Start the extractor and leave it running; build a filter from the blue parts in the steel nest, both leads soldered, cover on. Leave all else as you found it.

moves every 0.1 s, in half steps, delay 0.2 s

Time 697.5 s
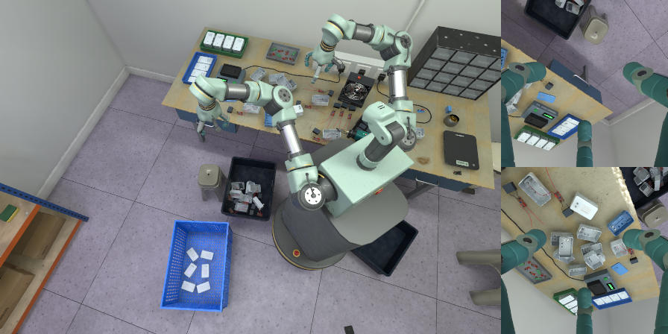C565 R577716470493599512403496477088t500448647i545526647m455526647e648681464 L464714402493599512442506419088t500552647i545474647m455474647e530687406

hold
hold
hold
hold
hold
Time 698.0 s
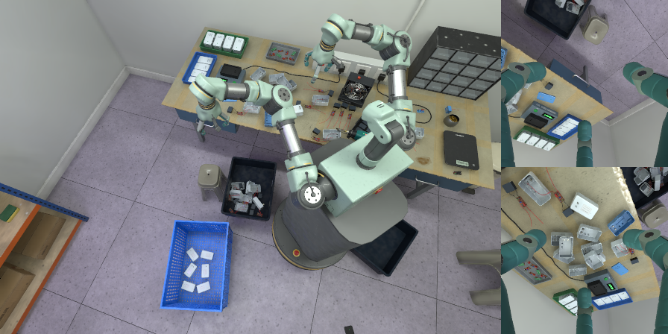C565 R577716471493599512403496476088t500448647i545526647m455526647e648681464 L464714402493599512442506419088t500552647i545474647m455474647e530687406

R511504502502496499500t500493500i506503500m494503500
R526510507504492499500t500485500i513508500m487508500
R551520517509486495500t500485500i513508500m487508500
R574530528512480493500
R600542537515472490500
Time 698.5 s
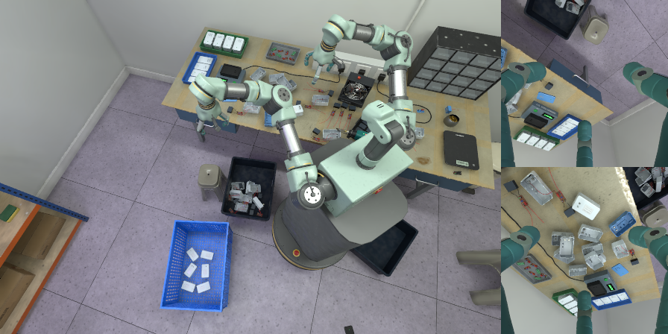C565 R580718472493599514404497473112t500436647i555532647m445532647e651682464 L464714402493599512442506419088t500552647i545474647m455474647e530687406

R615550544518468487500
R625556549520464484500
R630556549520464484500
R630556549519464482500
R630556549518464480500
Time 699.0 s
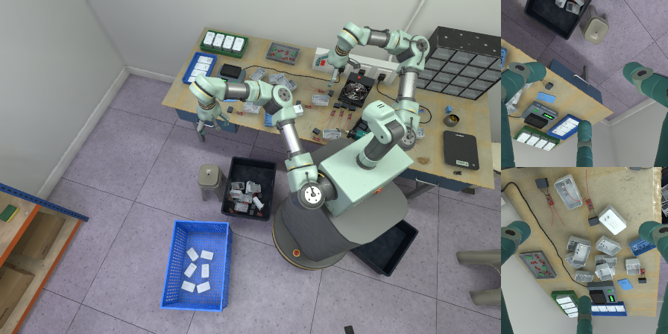C565 R602728481497597524412509453120t500432647i559534647m441534647e672687462 L464714402493599512442506419088t500552647i545474647m455474647e530687406

R630558549520464480500
R630558549519464478500
R630558549518464478500
R630558549517464477500
R630558549517466477500
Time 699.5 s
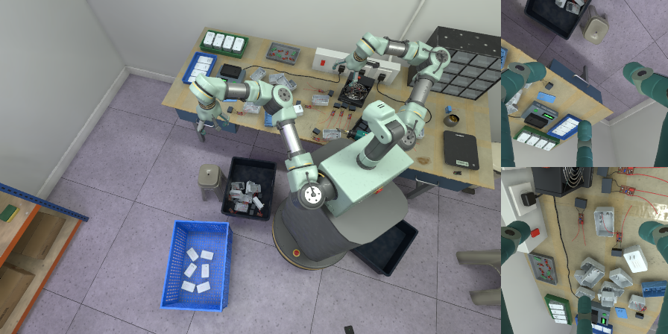C565 R628740492503593537428527436120t500432647i559534647m441534647e695696455 L464714402493599512442506419088t500552647i545474647m455474647e530687406

R627558548517466477500
R619552543517470477500
R604546538516474479500
R582534529513480482500
R557524521508486486500
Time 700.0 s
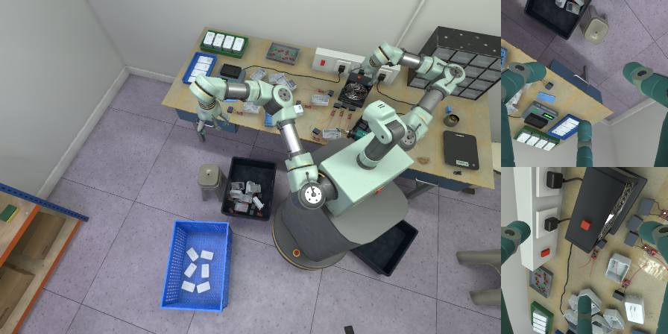C565 R653751502507588547450544426120t500432647i559534647m441534647e712708443 L464714402493599512442506419088t500552647i545474647m455474647e529687406

R532512511
hold
R504498499502498499500
hold
hold
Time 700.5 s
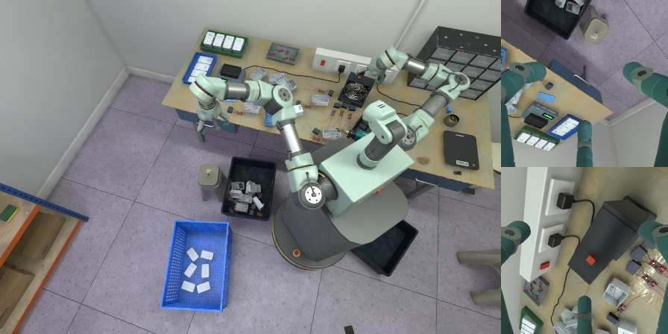C565 R661755506509586551457549424120t500432647i559534647m441534647e716711439 L464714402493599512442506419088t500552647i545474647m455474647e529687406

hold
R503502503
R506510511500502500500
R512522519
R514532527500504500500
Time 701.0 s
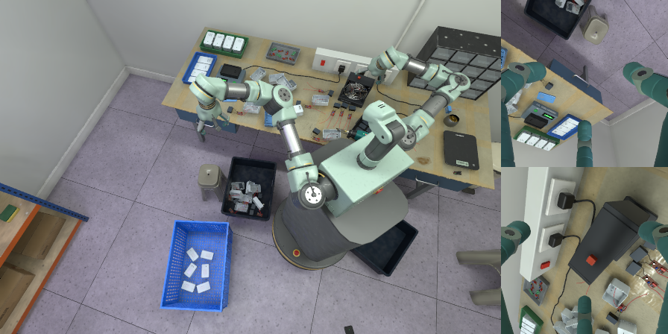C565 R661755506509586551458550424120t500432647i559534647m441534647e716711439 L464714402493599512442506419088t500552647i545474647m455474647e529687406

R517538528500504500500
R513538523
R509536514
R504532505
R500524500
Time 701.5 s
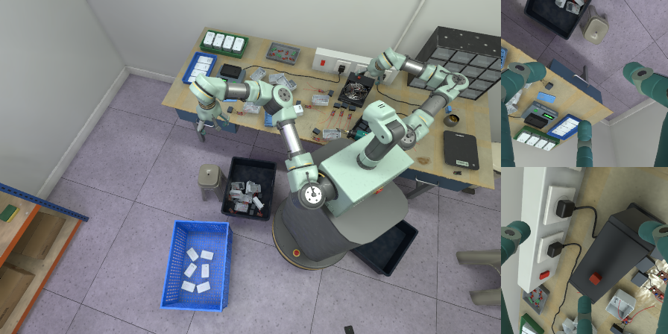C565 R664762511510586550456549425120t500432647i559534647m441534647e715712440 L464714402493599512442506419088t500552647i545474647m455474647e529687406

R499516498
hold
hold
hold
hold
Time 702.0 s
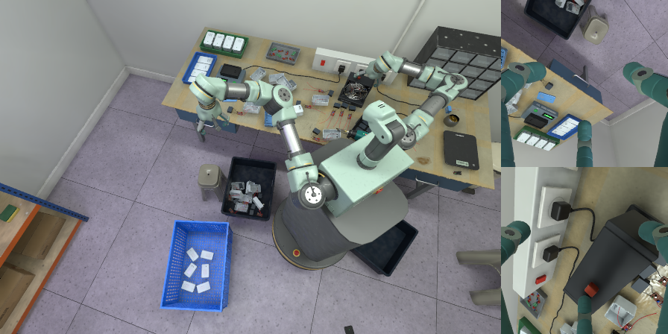C565 R664767512510586551456549425120t500432647i559534647m441534647e715713440 L464714402493599512442506419088t500552647i545474647m455474647e529687406

Rt500509500i493496500m507496500
Rt500513500i490494500m510494500
Ri490494500m510494500
Ri501500500m509494500
Rt500503500m499501500
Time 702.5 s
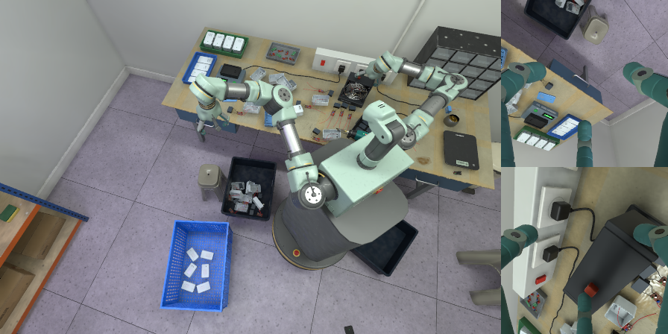C565 R664767512510586551456549425105t500442647i554531646m447530647e715713440 L464714402493599512442506419088t500552647i545474647m455474647e529687406

R499496498t500503500m499501500
Rt500496500i494497500m505498500
Rt500506500i479489500m520489499
Rt500520498i464480495m536480494
Rt500531494i453474488m545475486
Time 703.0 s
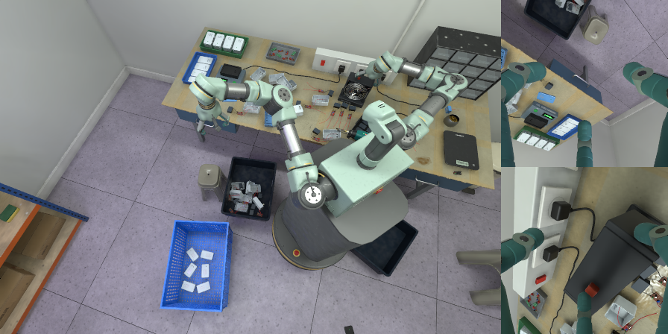C565 R664767512510586551456549425100t500445647i554530646m449528646e715713440 L464714402493599512442506419088t500552647i545474647m455474647e529687406

Ri459479488m537480487
Rt500485502i499504500m495507501
Ri501509499m493514501
Rt500479503i501511499m493516501
Ri499508499m494512500
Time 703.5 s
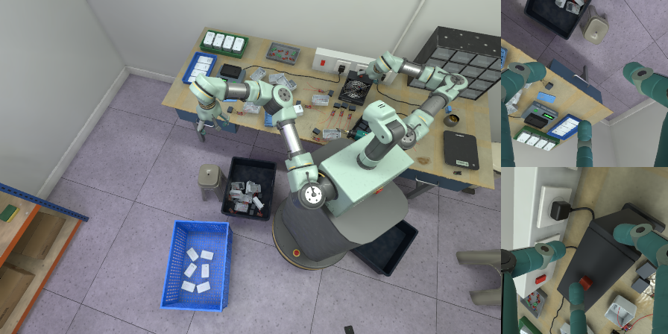C565 R664767512509586551456549425071t500462645i545518647m459515646e715713440 L464714402493599512442506419088t500552647i545474647m455474647e529687406

Ri498508500m500506500
R499498496i497506500m502500500
R500498494m503497500
Ri496502500
R502498493m503497500
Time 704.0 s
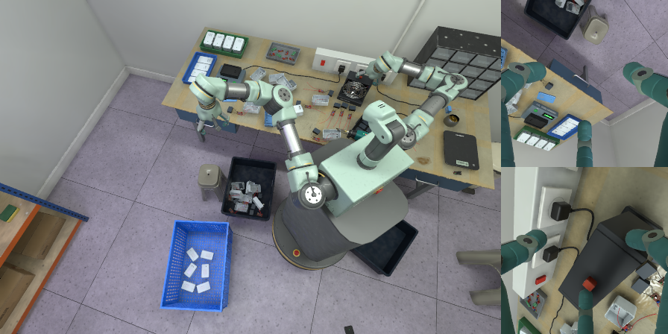C565 R664767512510586551456549425091t500449646i546529646m453529646e715713440 L464714402493599512442506419088t500552647i545474647m455474647e529687406

R502498493i496500501m504497500
R503500492i496499501
R503500490m505497500
R505500490i497498500m506498500
R505500490i498498500m508498500
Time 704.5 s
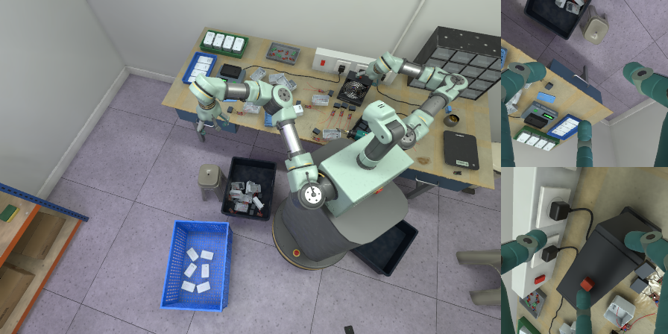C565 R664767511510586551456549425089t500449646i543528647m452526646e716713439 L464714402493599512442506419088t500552647i545474647m455474647e529687406

R505500492m509498500
R505500492i499499500m510499500
R503502492i499499500m510499500
R503502492m511499500
hold
